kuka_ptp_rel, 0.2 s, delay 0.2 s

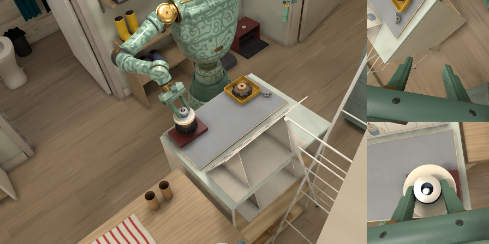R joints 52 76 -36 103 102 -85 -145, 518 -446 1061, 50 10 -86, 19 -98 0, 42. L joints 97 76 -70 133 -107 90 -107, 396 237 1145, 33 -38 -87, -56 66 -50, 52. Torso joints 352. Base. Camera 1413 -801 2113, -61 23 -76, 52 84 -15

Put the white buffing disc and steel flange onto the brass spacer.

R: PTP_REL {A1 -0.11, A2 0.07, A3 0.00, A4 0.03, A5 -0.06, A6 0.20, A7 -0.07}
R: GRIP(31.9)
